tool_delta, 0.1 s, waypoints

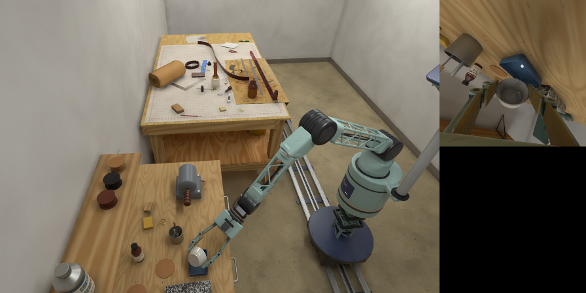R -101 1210 592, -70 47 -53, 70 32 -64, 86. Base. Camera 2184, 0 66 75, 100 0 0

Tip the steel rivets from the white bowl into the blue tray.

R508504496523486524484 B500499500
